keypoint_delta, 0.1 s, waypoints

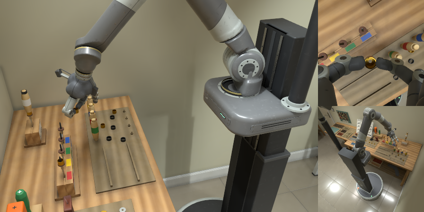R -319 644 979, -32 94 14, 33 -3 94, 18, tips 0 -22 158, 30 107 170, 0 18 160, -30 105 171. Base. Camera 1721, 1 54 84, 100 -1 0

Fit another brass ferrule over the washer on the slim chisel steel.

R496502472505499512494500485t500502499i500500500m500497499r500501500 B500500500
